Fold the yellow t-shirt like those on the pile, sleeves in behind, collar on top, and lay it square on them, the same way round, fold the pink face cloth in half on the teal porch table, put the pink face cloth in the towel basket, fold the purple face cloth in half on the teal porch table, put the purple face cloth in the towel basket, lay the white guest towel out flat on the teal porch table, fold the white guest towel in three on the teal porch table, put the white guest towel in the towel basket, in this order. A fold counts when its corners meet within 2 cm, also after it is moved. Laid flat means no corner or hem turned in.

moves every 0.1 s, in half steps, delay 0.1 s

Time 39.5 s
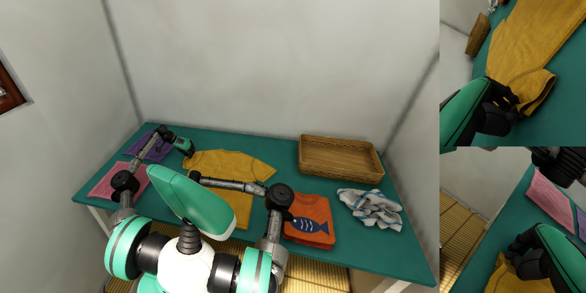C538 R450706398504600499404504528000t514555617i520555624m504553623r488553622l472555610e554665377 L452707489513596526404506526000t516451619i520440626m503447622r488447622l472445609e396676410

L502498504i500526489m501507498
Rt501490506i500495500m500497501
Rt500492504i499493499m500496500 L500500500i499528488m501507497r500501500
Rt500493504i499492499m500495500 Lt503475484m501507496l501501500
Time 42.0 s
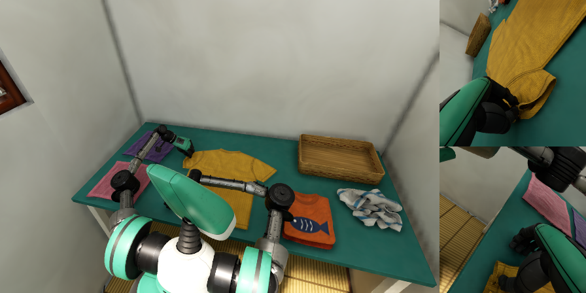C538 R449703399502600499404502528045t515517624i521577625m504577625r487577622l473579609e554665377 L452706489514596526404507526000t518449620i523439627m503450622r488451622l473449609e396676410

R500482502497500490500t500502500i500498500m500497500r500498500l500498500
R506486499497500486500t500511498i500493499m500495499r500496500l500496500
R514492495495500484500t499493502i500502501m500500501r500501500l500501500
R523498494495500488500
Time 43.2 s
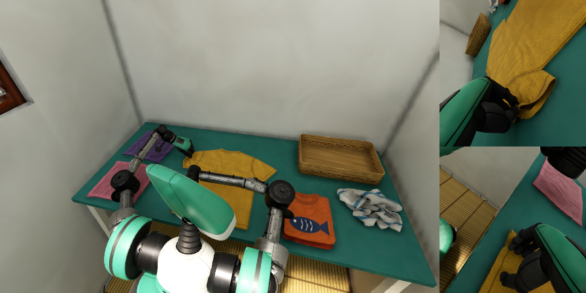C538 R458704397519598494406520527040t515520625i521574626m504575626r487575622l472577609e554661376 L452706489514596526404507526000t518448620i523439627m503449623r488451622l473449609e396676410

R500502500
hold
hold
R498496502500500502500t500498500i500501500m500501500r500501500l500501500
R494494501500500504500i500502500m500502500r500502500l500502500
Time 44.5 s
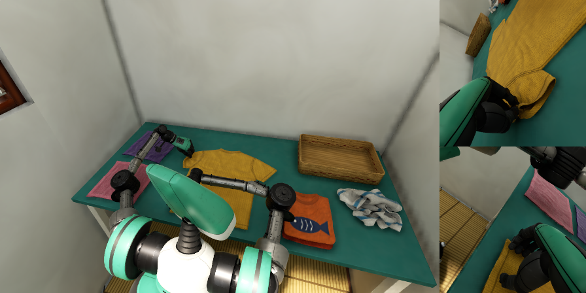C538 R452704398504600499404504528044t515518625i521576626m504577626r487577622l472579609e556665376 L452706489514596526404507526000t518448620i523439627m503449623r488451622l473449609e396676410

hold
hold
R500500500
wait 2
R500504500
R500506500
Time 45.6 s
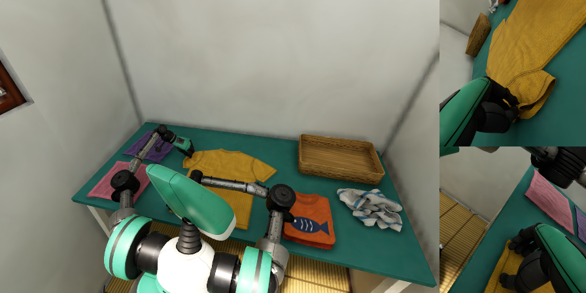C538 R451705398502600499404503528043t515518625i521575625m504576625r487577622l472579609e556666376 L452706489514596526404507526000t518448620i523439627m503449623r488451622l473449609e396676410

hold
hold
Ri500502500
hold
Rm500502500
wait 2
R502508500500500500500i501502500
R502508500500500502500m500502501
hold
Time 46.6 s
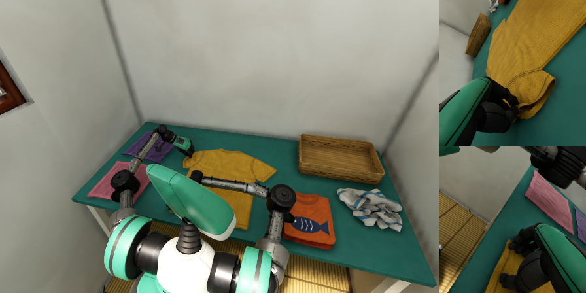C538 R451706398501600499404501528044t515518625i521576625m504576625r487577622l472579609e557667376 L452706489514596526404507526000t518448620i523439627m503449623r488451622l473449609e396676410

Rt500502500i500499501m500499501r500498500l500498500
Rt501506499i500498500r500495500l500495500
R504508498t501518496i499492499m500496499r500495500l500495500
R506508499t503530491i499485497m500492498r500496500l500496500
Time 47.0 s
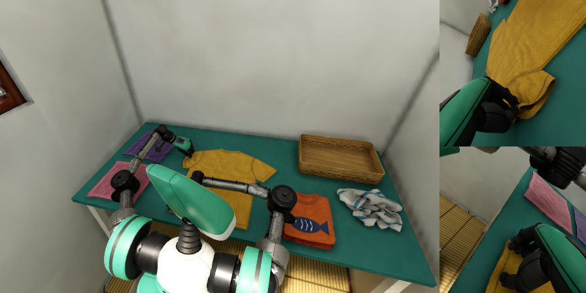C538 R451706398500600500404500528035t515524623i521574625m504575625r487573622l472575609e557667376 L452706489514596526404507526000t518448620i523439627m503449623r488451622l473449609e396676410

R506506499t504536486i499480495m500489497r500497500l500497500
R506506499t503525490i500484496m500491498r500496500l500496500
R506504499t500508498m500494500r500494500l500494500
R506506499t500502501i500493499r500494500l500494500
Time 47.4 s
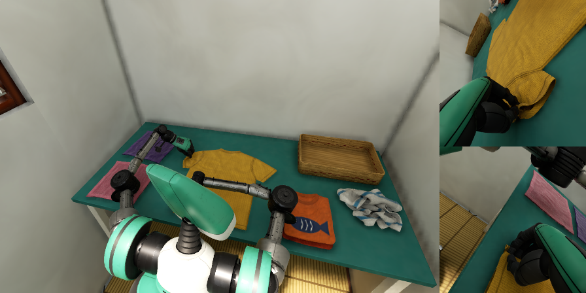C538 R452706398501600499404501528000t518549617i521562623m504563623r487567622l472569609e558667376 L452706489514596526404507526000t518448620i523439627m503449623r488451622l473449609e396676410

Rt499497502i500495499m500499501r500494500l500494500
R506508499t499494503i500496500m500499501r500495500l500495500
R506508499t499493504i500497500
R508506499t499494503i500499501m500500501
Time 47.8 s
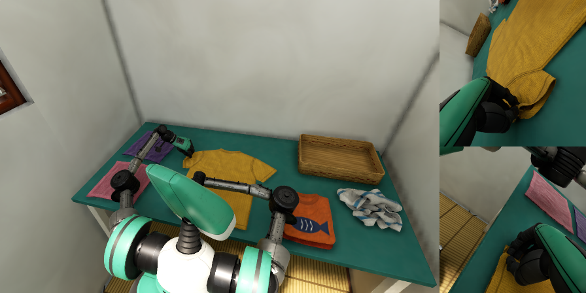C538 R453706398500600499404501528002t517544620i521560623m504562623r487561622l472563609e559668375 L452706489514596526404507526000t518448620i523439627m503449623r488451622l473449609e396676410

R508508499t499499501i500498500m500500501r500498500l500499500
R506508499t500506498i500495499m500498500l500498500
R506508499t501509497i500494499m500497500r500498500
R506506499t502516493i500490497m500495499
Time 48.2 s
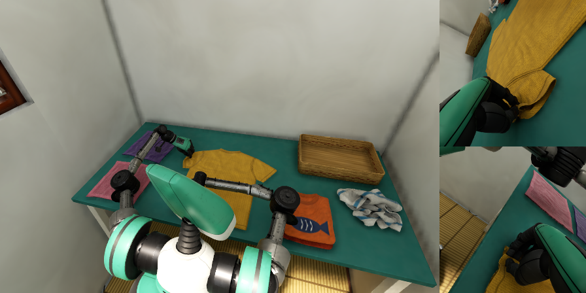C538 R454706398500600499404501528001t516544621i521558624m504561624r487559622l472561609e559668375 L452706489514596526404507526000t518448620i523439627m503449623r488451622l473449609e396676410

R508508499t503520490i500488495m500494498r500498500l500499500
R508508499t504526485i499483493m501492497l500498500
R508506497t504527484i499482493m501491497r500498500
R506506499t504527484
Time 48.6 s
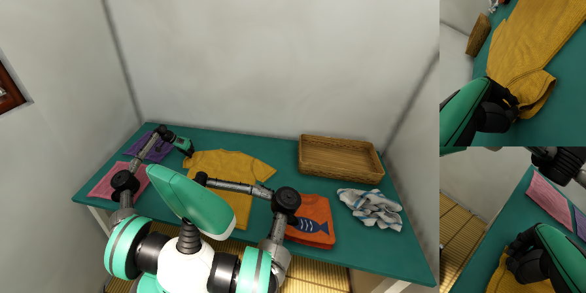C538 R455706397501600499404501528000t516546620i521559624m504559624r487557622l472559609e561668374 L452706489514596526404507526000t518448620i523439627m503449623r488451622l473449609e396676410

R504508500t504528483i499480492l501499500
Rt504529483m500490496r500498500l501498500
Ll500501500
R502506498t503529482i496480491m500490496r500498500l500498500
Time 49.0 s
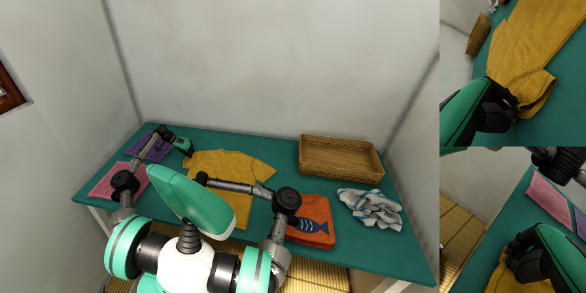C538 R455706397500600499404501528000t518546621i524558624m504557624r487555622l473557609e561668374 L452706489514596526404507526000t518448620i523439627m503449623r488451622l472449609e396676410

Ri496479491
hold
hold
Rt505529482
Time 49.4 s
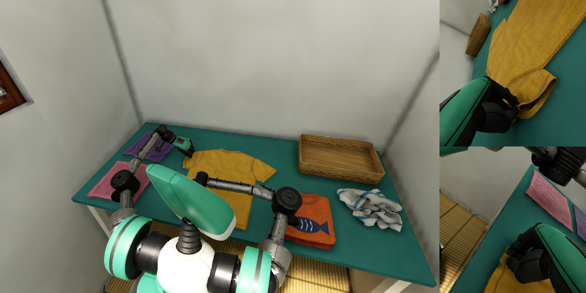C538 R456706397501600499404501528000t516547621i520559624m504555623r487554622l472556609e561668374 L452706489514596526404507526000t518448620i523439627m503449623r488451622l472450609e396676410

Rm501492497r500499500
Ri499478491
R502506500l500499500 L502498500
R502502498500500500500t504529482 L508484499
R504496498t504527483i491483492m500491496r500499500l500498500 L516468495502500502500t503475484m502507497
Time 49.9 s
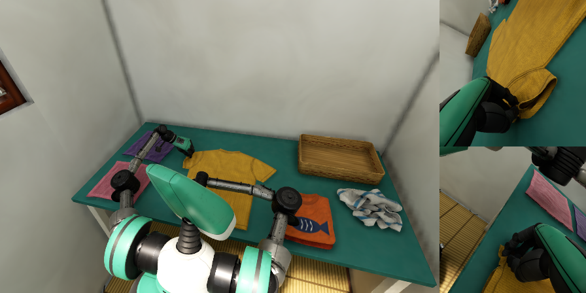C538 R456706397501600499404501528000t516550619i529554624m504555624r487554622l472556609e561668374 L453705489513596526404506526000t518448620i523439627m503449623r488451622l472450609e397675411

R506490499502500502500t504527483i490484493r500498500 L521458494502500504500t501482489i496525489m502505498
R506486497 L523456492501500506500t500489494i497521492m501503499
R506486497502500504500i493481491l500499500 L527458490501500506500t498494497i495518494m500502500
R506486497502500504500i500477489 L533460489503500506500m500502499
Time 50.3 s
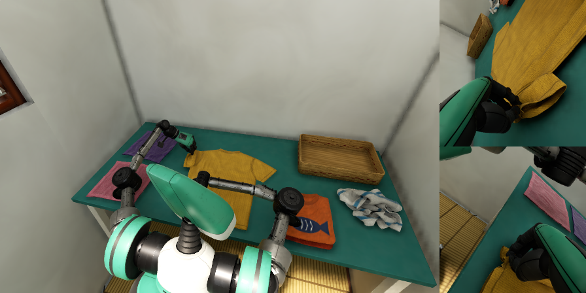C538 R457703397498600500404498528000t514551619i522557625m502556624r487552622l472554609e563668373 L459695488509596527404502526000t518449620i524440627m504450623r488451622l472450609e400671411

R508488497502500504500t507526484 L537460489503500508500
R510488497501500506500m502489495r500499500 L541462488501500508500t499492497
R510488497501500506500 L545466486503500508500
R512488497501500506500t505526483 L550470484503500510500
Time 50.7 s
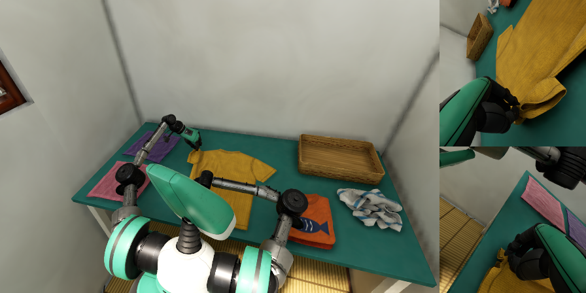C538 R459701396495600502404495528000t516552619i524557626m504556625r487551622l472553609e566668371 L466688486504596529404496526000t518449620i523439628m504449624r488451622l472450609e405666412

R511490495501500506500 L554474485503500510500
R512492495501500506500 L556478483503500510500r500501500e536474501
R512494495501500506500 L558486483503500512500i497519493e540474500
R512496495503500508500 L558490483505500512500
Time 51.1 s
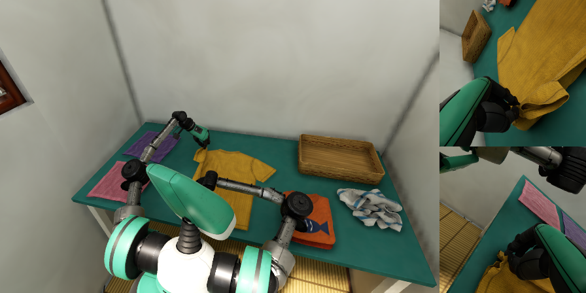C538 R461699396490599503404490528000t516552619i524557626m504556625r487551622l472553609e570670369 L478683482496595531404487526000t518448620i523439628m504449624r488452622l472450609e414661413

R512498495503500508500 L558496483505500511500
R514498495501500508500 L558504483503500510500
R512500495501500506500 L556510483503500510500
R512502497501500506500 L556516483505500511500
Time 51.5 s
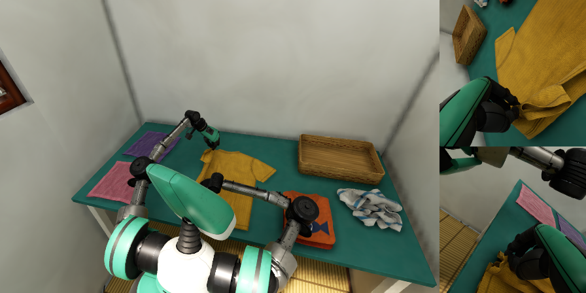C538 R464699395484599505405484527000t516552619i524557626m504556625r487551622l472553609e575673366 L490684479488594533406478526000t518448620i524439628m504449624r488452622l472450609e423659413

R512504495501500506500 L552520485505500511500
R511506495501500506500 L547526486503500510500
R510508497503500506500 L545530486501500508500
R508508497 L541534488503500508500
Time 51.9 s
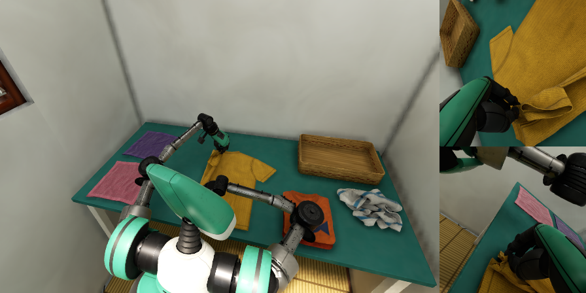C538 R467700394479598507406478527000t516552619i524557626m504556625r487551622l472553609e578676363 L502690476480591535408470525000t518448620i524439628m504449624r488452622l472450609e432660413

R508508497502500504500 L535536489503500508500
R506510497502500504500 L531536491501500506500e524504496
R506510497500500504500 L527536492502500504500
R506510499500500504500 L523536494502500504500
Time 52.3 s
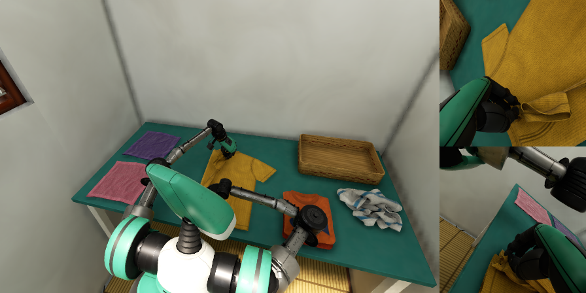C538 R468702394477597507407476527000t516552619i524557626m504556625r487551622l472553609e581678360 L508698474475590537410465524000t518448620i524439628m504449624r488452622l472450609e437661412

R504510498 L519536494502500504500
R502508498 L512528495
L506516497
L502504498
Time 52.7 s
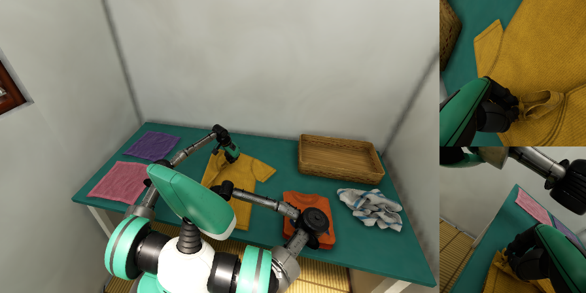C538 R469703394476597507407475527000t516552619i524557626m504556625r487551622l472553609e582680359 L510703474474589537410464524000t518448620i524439628m504449624r488452622l472450609e439664412

hold
hold
hold
hold
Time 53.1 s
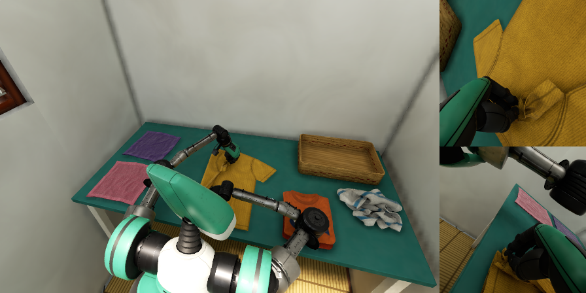C538 R469703394476597507407475527000t516552620i524557626m504556625r487551622l472553609e582680359 L510703474474589537410464524000t518448620i524439628m504449624r488452622l472450609e439664412

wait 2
R502498498t505525484 L502496498
R506494499t503515491i496483493m501492496r500502500l500502500 L504494498t498499499i497515495m501500500r500497500l500498500
R508492497t500493501i497498498m500502499r500508500l499509500 L508492497t497512503i497505497m500492501r499489501l499491500
R509492495t500485505i498500500m500502501l500506500 L510492497t497514504i497505498m500494502r500492500l500493500
R509494495t500477506i499506500m500508501r500511500l500508500 L510492497t496521505i498500498m500488502r500492499l500491500
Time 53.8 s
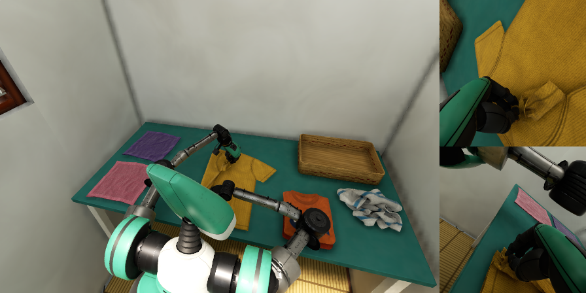C538 R470702393476597507407475527000t515546621i521559625m504558625r487557622l472560609e583679358 L512702473474589537410464524000t517456622i521440626m504445624r487444622l472443609e441663412

R508494497i499503500m500504501r500504500l501503500 L508494497t497515503i499501499m500494501r500496499
R508494499t500487501i500507500m500507500r500507500l501508500e509492491 L509494495t499511501i500493500m500493500r500492500l500493500
R510494497t500491500i500509500m500508500r500509500l501509500 L511494495t500510500i500489500m500490500r500489500l500491500
R512496495l500509500 L514494495r500490500l500491500
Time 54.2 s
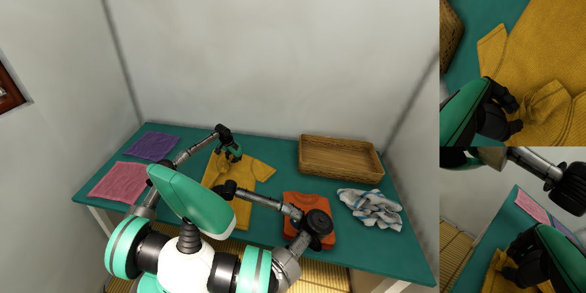C538 R472701393476597507407475527025t515526625i521566625m504566626r487566622l473568609e584678356 L514701472474589537410464524022t515473625i521436625m504435625r487436621l472435609e443663411

R517498493 L517498493m500495500l500493500
R521498494i500501500 L519498494
R521496492 L521496494
R523494492 L523494492
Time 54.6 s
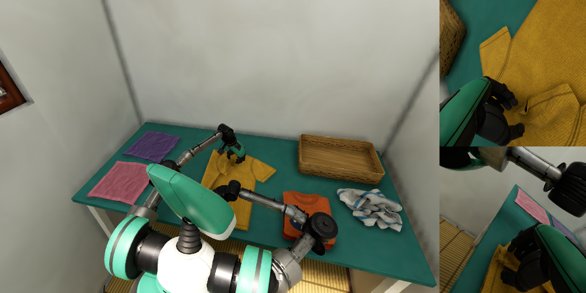C538 R477701391476597507407475527033t515523625i521570625m504570626r487571622l472573609e587679353 L519700471474589537410464524032t515477625i521430625m504430625r487429621l472428609e448662409

R523490490 L523490490
R521482492 L521482492
R519474494 L519474494
R514466495 L514466495
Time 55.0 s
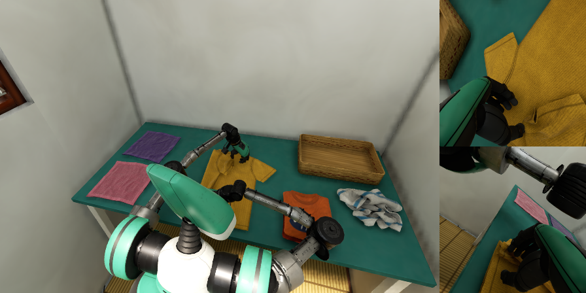C538 R481697390476597508407475527033t515523625i521570625m504570626r487571622l472573609e590678349 L523697470474589537410464524032t515477625i521430625m504430625r487429621l472428609e455661406

R511464495 L511462495
R506468497 L507468495
R504476498 L503476494
R502486500 L500488496
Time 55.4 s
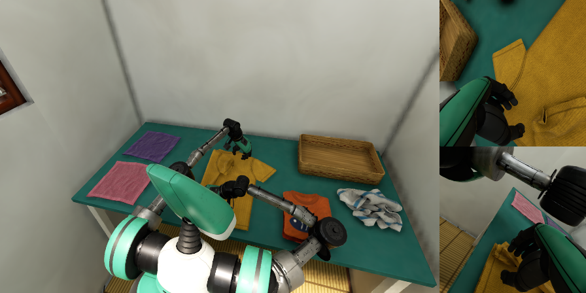C538 R483691389476597507407475527033t515523625i521570625m504570626r487571622l472573609e590676348 L524690469474589537410464524032t515477625i521430625m504430625r487429621l472428609e461657401

R500494500
hold
L500498500
hold
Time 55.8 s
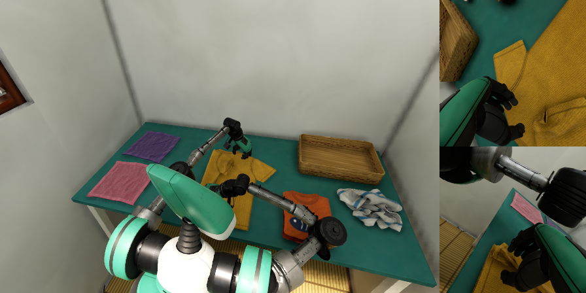C538 R483690389476597507407475527033t515523625i521570625m504570626r487571622l472573609e590676348 L524690469474589537410464524032t515477625i521430625m504430625r487429621l472428609e462657401

hold
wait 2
L498498502
L494498503500498500500
L489500505498498498500
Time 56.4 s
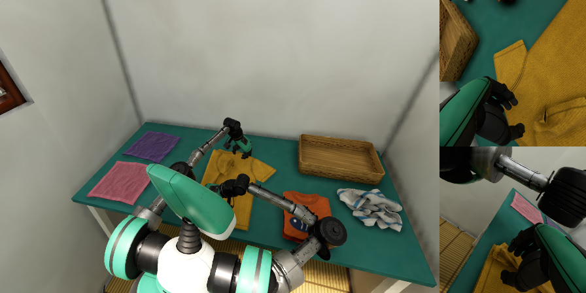C538 R483690389476597507407475527033t515523625i521570625m504570626r487571622l472573609e590676348 L524690469474589537410464524032t515477625i521430625m504430625r487429621l472428609e462657401

L484502505498498496500
L478502504499496494500
L474504504499496494500
L474504504499496494500
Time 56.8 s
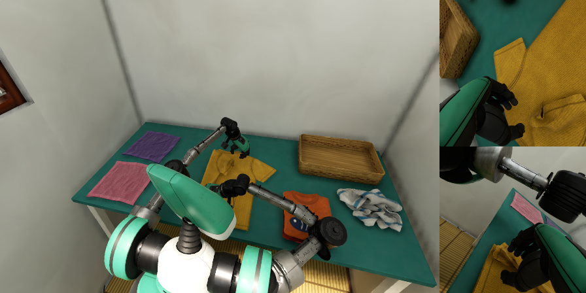C538 R483690389476597507407475527033t515523625i521570625m504570626r487571622l472573609e590676348 L520690470476590536408467522032t515477625i521430625m504430625r487429621l472428609e450659407

L474502504499496494500e452502522
Re502494496 L474504504497496494500e454500518
L474504504497496494500
L474504504497496494500
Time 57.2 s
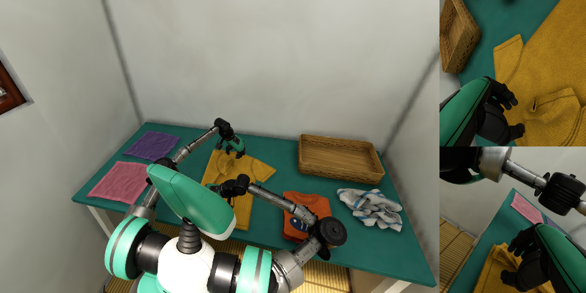C538 R483690389476597507407475527033t515523625i521570625m504570626r487571622l472573609e590675348 L515692471479592534406471520032t515477625i521430625m504430625r487429621l472428609e440659411

L474504504499496494500
L473506506499494492500
L475508506497494492500
L475510506495492489500
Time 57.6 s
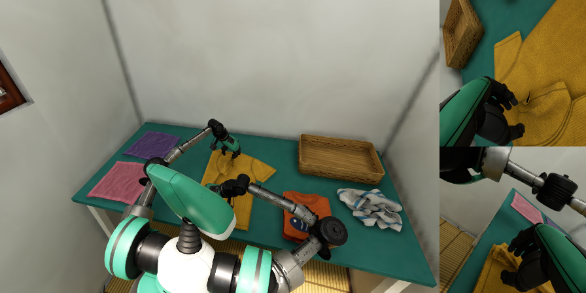C538 R483690389476597507407475527033t515523625i521570625m504570626r487571622l472573609e590675348 L509693472483593532404476517032t515477625i521430625m504430625r487429621l472428609e431662413

L478512504495492488500
L482516502497494492500
L488520503
L492524501
